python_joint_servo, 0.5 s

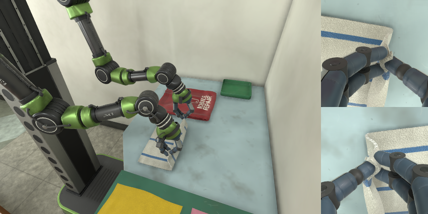R joints -21 15 88 -14 -65 -158, 598 -47 103, 0 0 -100, -100 -1 0, 0, tips 0 -8 144, 12 8 146, -12 6 147. L joints -6 8 97 -8 -66 -167, 579 186 99, 0 0 -100, 99 11 0, 0, tips 0 19 142, 12 6 142, -12 6 143. Torso joints 698. Base. Camera 768 -481 676, -33 73 -60, 93 37 -6
right.servo_j([-0.369, 0.262, 1.534, -0.247, -1.135, -2.757])
right.gripper.move(0.000)
right.move_thumb(0.000, -0.008, 0.144)
right.move_index(0.012, 0.008, 0.146)
right.move_middle(-0.012, 0.006, 0.147)
left.servo_j([-0.100, 0.135, 1.692, -0.147, -1.146, -2.915])
left.gripper.move(0.000)
left.move_thumb(0.000, 0.019, 0.142)
left.move_index(0.012, 0.006, 0.142)
left.move_middle(-0.012, 0.006, 0.143)
torso.move(0.698)
base.move(0.000, 0.000, 0.000)

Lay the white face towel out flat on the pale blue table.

right.servo_j([-0.410, 0.126, 1.679, -0.271, -1.157, -2.718])
right.move_thumb(0.000, 0.023, 0.123)
right.move_index(0.012, -0.020, 0.130)
right.move_middle(-0.012, -0.022, 0.131)
left.servo_j([-0.118, -0.003, 1.822, -0.160, -1.145, -2.894])
left.move_thumb(0.000, -0.007, 0.129)
left.move_index(0.012, 0.023, 0.131)
left.move_middle(-0.012, 0.024, 0.131)
